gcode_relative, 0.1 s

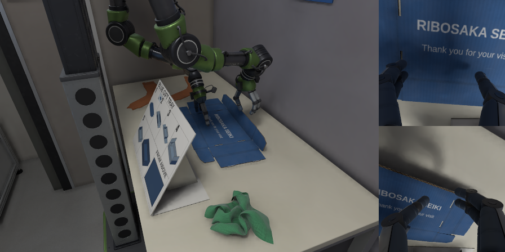R 505 -101 106, 7 -14 -99, 42 -89 16, 46, tips 0 -32 146, 12 31 147, -12 31 147. L 347 21 41, 14 -1 -99, -6 -100 0, 125, tips 0 71 146, 12 -70 146, -12 -70 146. Base. Camera -3 -937 625, 24 81 -53, 95 -30 -4

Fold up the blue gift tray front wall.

T1 G91 G1 X-0.3 Y0.3 Z-0.7 A-0.4 B0.1 C3.7 S46.1
T2 G91 G1 X-4.1 Y1.4 Z0.3 A0.0 B-0.5 C0.0 S124.5
